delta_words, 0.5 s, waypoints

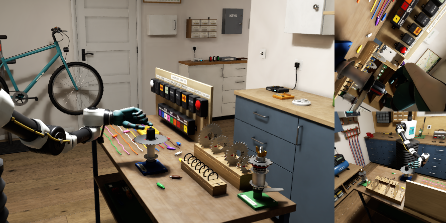R -83 406 1324, 80 7 -60, 60 -1 80, 20, tips 15 22 125, 15 72 125, 6 44 74, -9 40 66, -21 39 59. Base. Camera 581, 0 25 97, 100 -1 0

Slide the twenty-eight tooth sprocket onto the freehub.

R left 4 up 42 away 3 tipaway 0 close 10t500506499i500493500m500500499r499500499l500500499 B500500500
